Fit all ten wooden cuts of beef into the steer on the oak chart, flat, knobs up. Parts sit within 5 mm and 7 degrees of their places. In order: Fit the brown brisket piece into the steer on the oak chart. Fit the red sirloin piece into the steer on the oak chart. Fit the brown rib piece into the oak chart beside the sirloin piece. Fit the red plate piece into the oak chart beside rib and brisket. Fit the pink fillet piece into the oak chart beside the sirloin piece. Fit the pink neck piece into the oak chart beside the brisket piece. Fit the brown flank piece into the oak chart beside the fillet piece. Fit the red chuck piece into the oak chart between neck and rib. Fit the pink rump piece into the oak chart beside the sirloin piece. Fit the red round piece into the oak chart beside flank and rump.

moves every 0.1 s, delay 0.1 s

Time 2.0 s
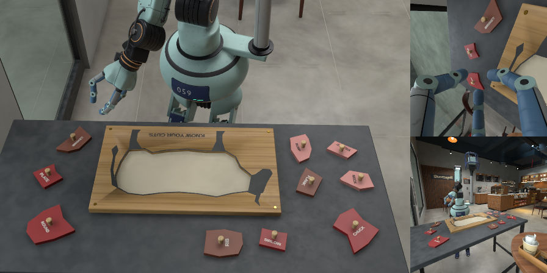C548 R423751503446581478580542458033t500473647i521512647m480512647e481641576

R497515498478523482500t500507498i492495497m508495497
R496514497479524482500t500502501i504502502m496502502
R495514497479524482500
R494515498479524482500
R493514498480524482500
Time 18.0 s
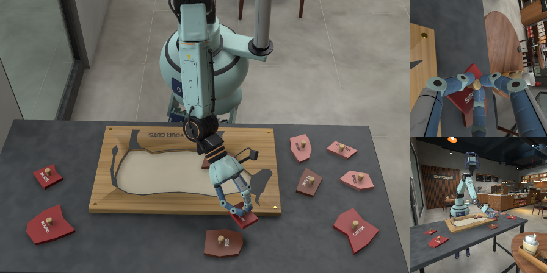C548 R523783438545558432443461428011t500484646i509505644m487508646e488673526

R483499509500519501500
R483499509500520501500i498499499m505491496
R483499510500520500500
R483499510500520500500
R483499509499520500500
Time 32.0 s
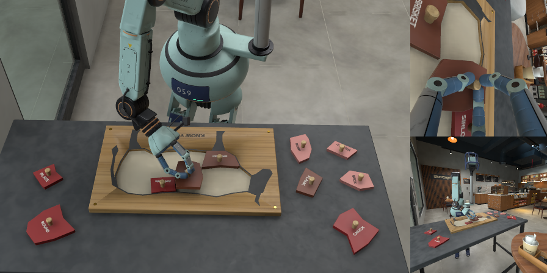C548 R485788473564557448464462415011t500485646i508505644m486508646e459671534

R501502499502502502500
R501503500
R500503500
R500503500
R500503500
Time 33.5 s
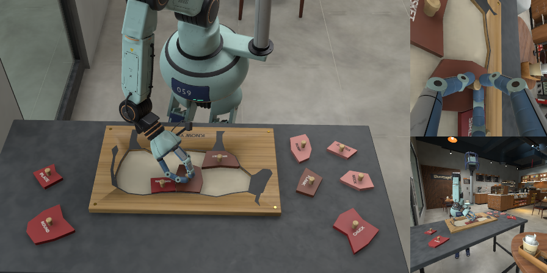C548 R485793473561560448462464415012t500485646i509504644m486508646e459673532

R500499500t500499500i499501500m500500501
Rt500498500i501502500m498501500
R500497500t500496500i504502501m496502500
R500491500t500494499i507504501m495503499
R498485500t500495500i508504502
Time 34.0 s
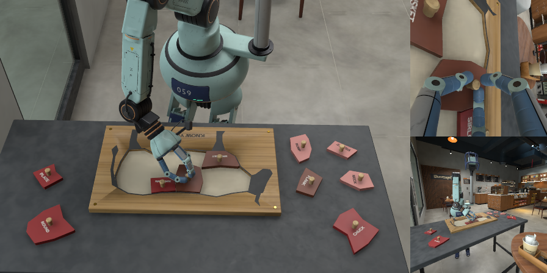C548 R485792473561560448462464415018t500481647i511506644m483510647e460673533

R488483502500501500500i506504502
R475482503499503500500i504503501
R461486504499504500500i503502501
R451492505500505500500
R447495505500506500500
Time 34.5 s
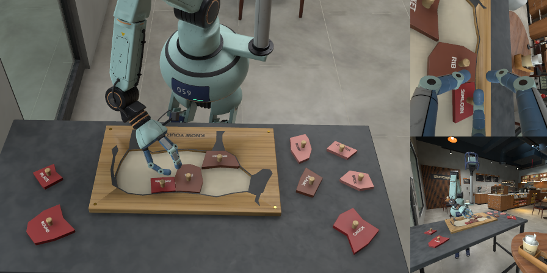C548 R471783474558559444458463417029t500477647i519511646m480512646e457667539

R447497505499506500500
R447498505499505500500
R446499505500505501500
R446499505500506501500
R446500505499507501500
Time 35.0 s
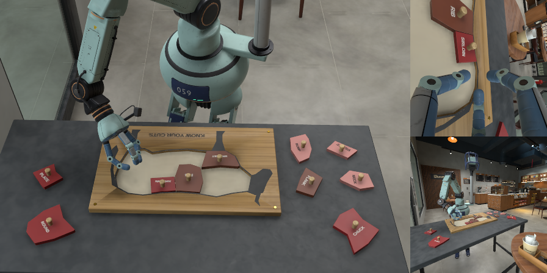C548 R441782477552559438450462422030t500477647i519511646m480512646e444670545

R447500505499506500500
R447501506500506500500
R447501505500506501500
R446501505499506501500
R446502505499506501500
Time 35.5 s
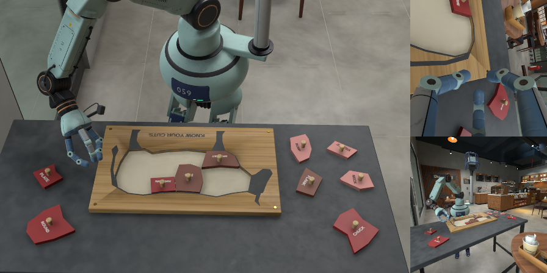C548 R412782479544559432442461428030t500477647i519511646m480512646e432676550

R447503505499506501500
R451504505499506500500
R455506505500506500500
R463507504500505501500
R472508503
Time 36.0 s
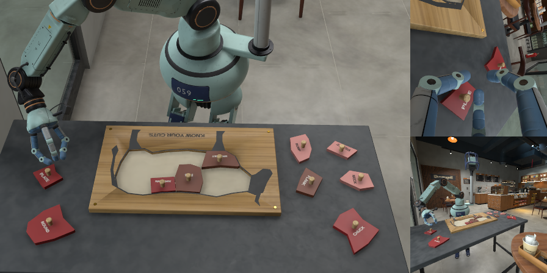C548 R385784482537558428435461435030t500477647i519511646m480512646e420688554

R482508501499502501500
R490508500
R496505500500501500500
hold
hold
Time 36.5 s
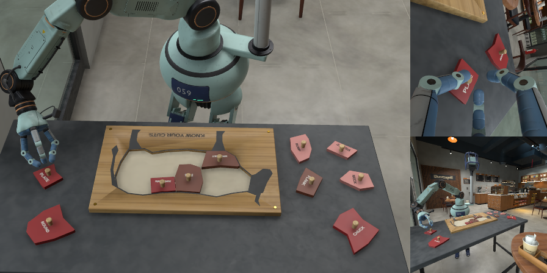C548 R377788482535558426434460437030t500477647i519511646m480512646e416694556

R502503496500501500500
R503507493
R504513493
R503517495
R501514497
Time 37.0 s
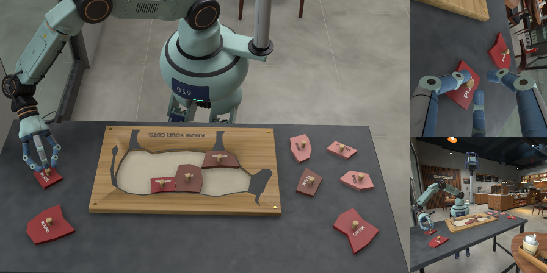C548 R379792480535558426433460437030t500477647i519511646m480512646e416696554

R500509499
R500504500
hold
hold
Rt500505500i496497500m509495500
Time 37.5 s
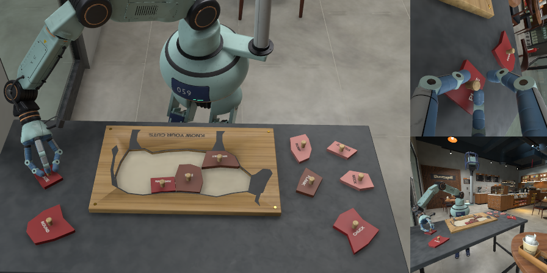C548 R379795480535558426433460437030t500477647i519511646m480512646e415699553

hold
Rt500505500i496497500m504498500
Rt500505500i496498500m503498500
Rt500500499i496498500m500499500
Rt500503498i496498498m505496497
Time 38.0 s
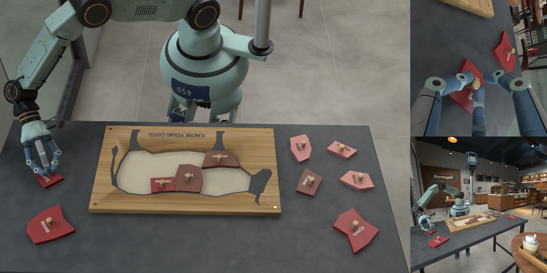C548 R379795480535558426433460437017t500483647i514508647m486509647e415699553

Rt500506497i494496496m510494495
Ri494497496
R500496500m507494496
R500489500i498499499
R500479501500501500500t500506498
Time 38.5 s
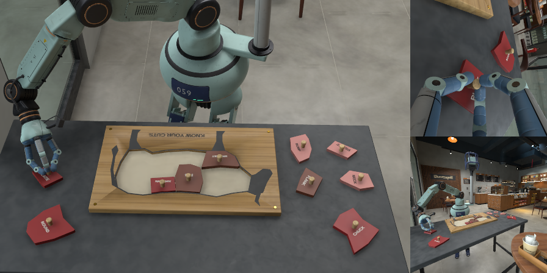C548 R379794480535558426433460437011t500483646i508505643m489509646e415699553

R500468501500502500500t500504498i502501501m502494498
R501458501500504500500
R502451501500509500500i501501501
R502456501500514500500
R502468502500516500500
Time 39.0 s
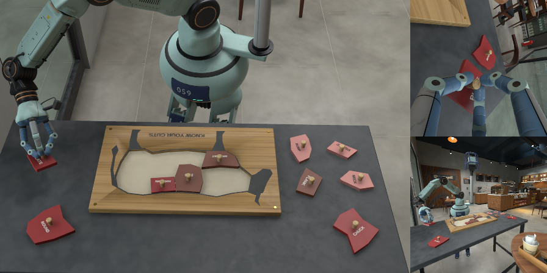C548 R379773480526558423427459445012t500483646i510506644m489508646e422683556

R502481501500518499500
R502491501500518499500
R502497501500518500500t500505498i499499499m504494497
R502499501500519500500
R502500501500518500500i498499499m504493497
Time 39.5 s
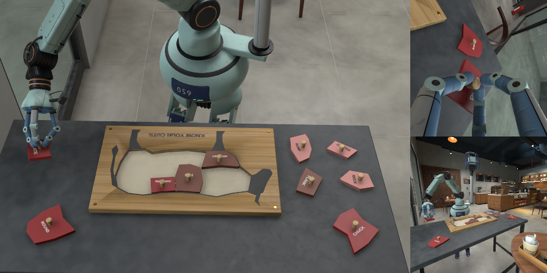C548 R379766481499558418412460473012t500483646i509505644m489508646e433668559

R501500501500517501500t500506498i498499499m505493497
R501501501500515501500
R501502501500513500500m505493496
R501502501500509500500m505492496
R501502501500506500500
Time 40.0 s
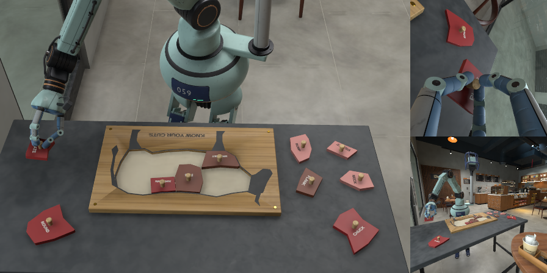C548 R379767482475558422408460500011t500483646i508505643m489508646e442662558

R500502500500504500500
hold
R500501500
hold
hold
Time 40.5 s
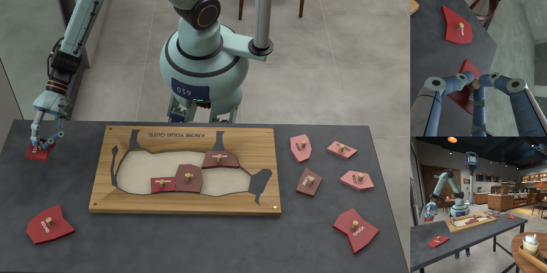C548 R379768482472558423408460503011t500483647i508505643m488507646e442662558

B500501500
B499503500
B497506500
B495509500
B494513500
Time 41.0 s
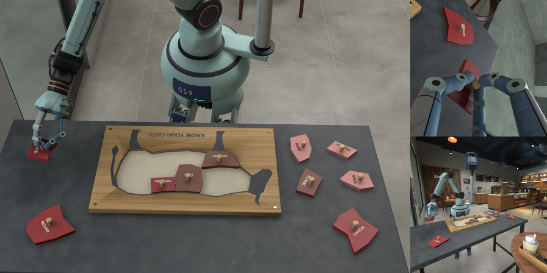C548 R381768482472558423408460503011t500483647i508505643m488507646e444662558

B493516500
Rt500507497m504492497 B492519500
B490521501
B489524501
B488527500
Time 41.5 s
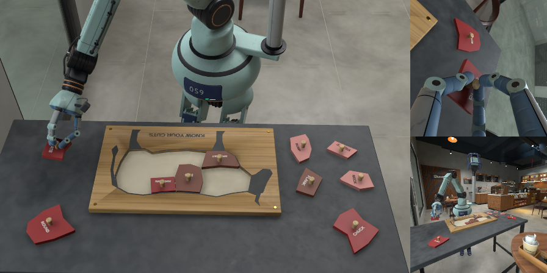C548 R392768483472558423408460503011t500483647i508505643m488507646e454662558

B486529500
B485531501
B485533501
B485535500
B484535500
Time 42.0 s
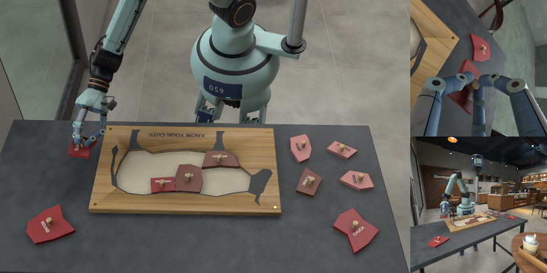C548 R413768484472558423408460502011t500483647i508504643m488507646e476662560

B483537501
B482538501
B482538500
B482539500
B482539501
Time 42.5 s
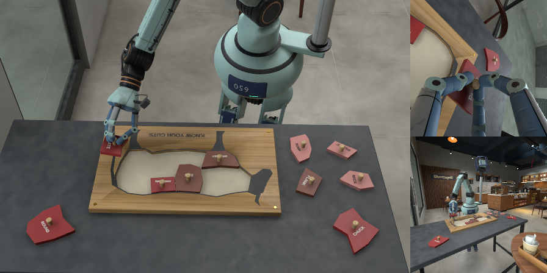C548 R434767486473558423408460502011t500483647i508504643m488507646e494662562

B482539501
B483538500
B484537500
B484536501
B484535501
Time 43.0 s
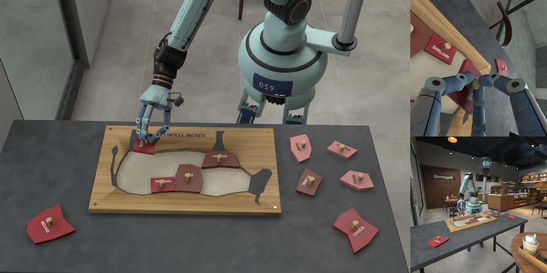C548 R457768488473558423408460502011t500483647i508504643m488507646e517662564

B484534500
B485532500
B486529501
B487527501
B489525500
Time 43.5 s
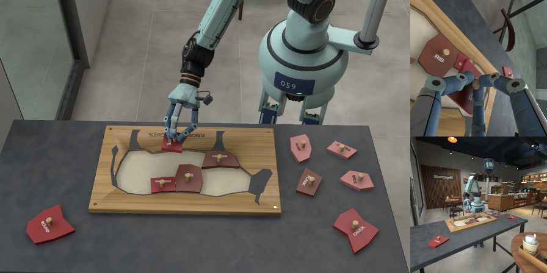C548 R477768489473558423408460502011t500483647i508504643m488507646e537662566

B490523500
B491520500
B492517500
B494514500
B495510501
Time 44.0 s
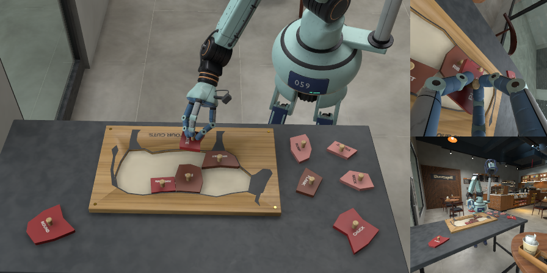C548 R489767490473558423408460502011t500483647i508504643m488507646e550662567

B496507500
B498504500
hold
hold
hold
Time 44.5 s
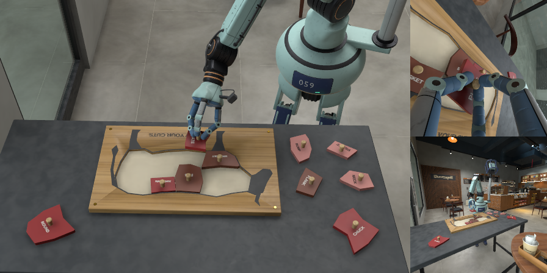C548 R492768491473558423408460502011t500483647i508504643m488507646e554662567

hold
hold
hold
hold
R500499500500502500500
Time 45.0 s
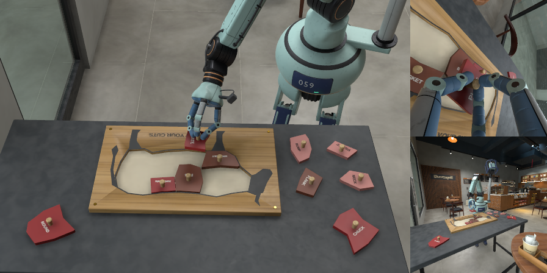C548 R492768491473558423408460502011t500483647i508504643m488507646e554662567

R500498500500505500500
R499498500500509500500
R499498500500513500500
R499498500499516500500
R499499500499518500500m505493497
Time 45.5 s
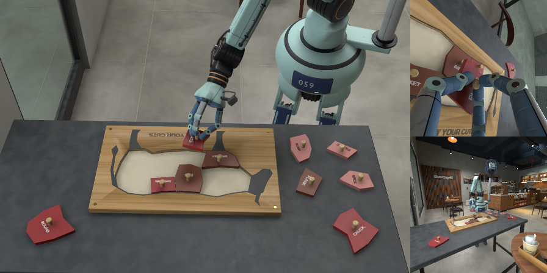C548 R491767491461558428410460516011t500483647i508504643m488507646e557661566

R498499500500519500500
R499499500500519500500
R499499500500519500500
R498500500500519501500
R498500500500519501500
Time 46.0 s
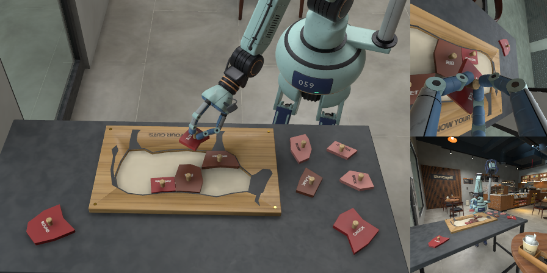C548 R490766491437557447423460549011t500483646i508504643m487507647e565660561

R498500501500519500500
R498499501500519500500m506493496
R498500500500520500500
R498501500500520500500
R498503500500519500500
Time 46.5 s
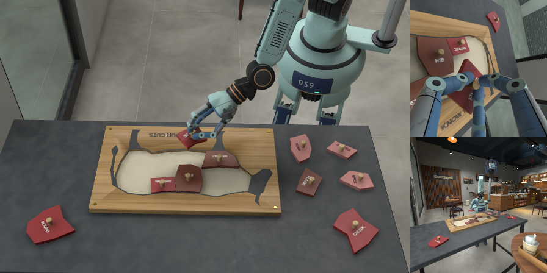C548 R488766492424557470442460571011t500483646i508504643m488507647e568662556

R498503500500519500500
R499504500500519500500
R498506500499519500500
R498508500499519501500
R498511500500519501500
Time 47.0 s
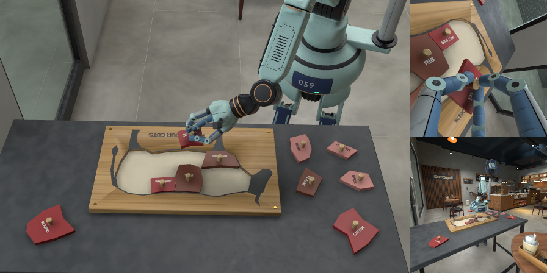C548 R487769493418557498470461587011t500483646i508504643m488507647e569669548

R498515499500519500500
R498522500500517500500
R498528500500515500500
R498529500500510500500
R499527500500506501500
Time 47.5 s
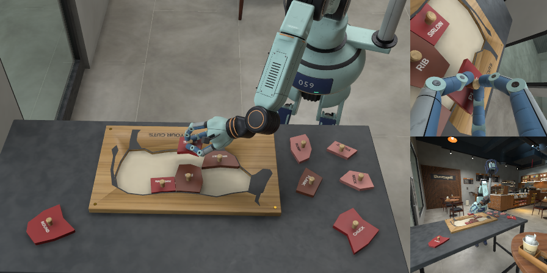C548 R486780493422557524499460592011t500483646i508504643m488507647e565684537

R500520500
R500513499
hold
R500502500
hold
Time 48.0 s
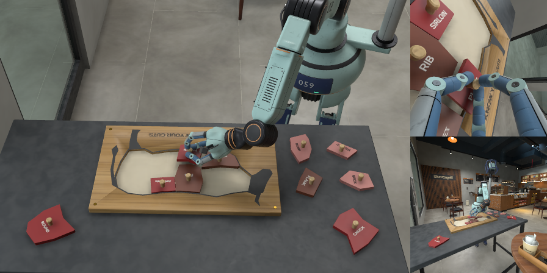C548 R486788493422556527503460592011t500483646i508504643m488507647e564692533

hold
R504502500500498499500
R507504499500497498500
R505502499
hold
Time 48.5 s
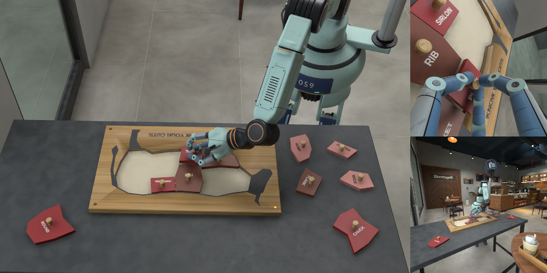C548 R488789493422558524499460592011t500483646i508504643m488507647e564691533

R500500500
hold
hold
hold
R500501500
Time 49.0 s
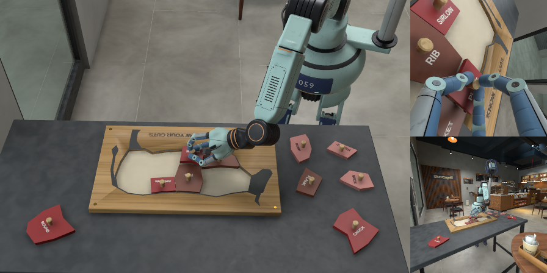C548 R488789493422558524499460592011t500483646i508504643m488507647e564691533

Rm507494496
R500502500
R500503500
R500504500
R500504500
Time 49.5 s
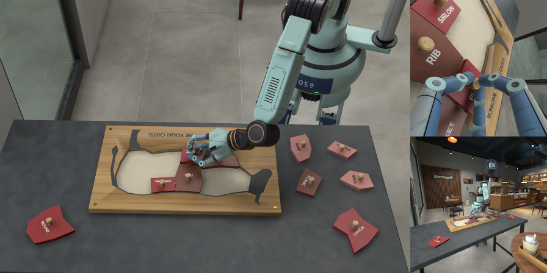C548 R488790493422558524499460592010t500483646i508504643m488508646e564692533

R500504500
R500504500
R500504500
R500503500
R500502500
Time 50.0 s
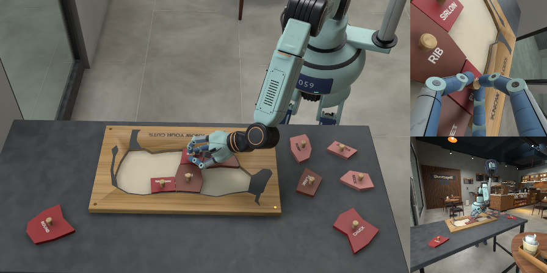C548 R488793493422558524499460592010t500483646i508504643m488508646e564694532

R500501500m505492496
hold
hold
Rt500503499m503496498
R500499500t500501500m501500500
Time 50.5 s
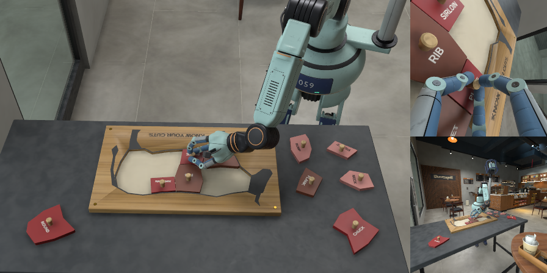C548 R488793493422558524499460592011t500483646i508504643m488508646e564694532

R500498500t500498500i502501500m498501500
R500497500t500496500i504502501m497502500
R500492500t500494499i507504501m493503499
R502485500t500495500i508505503
R513481502500497500500t500498500i507504502
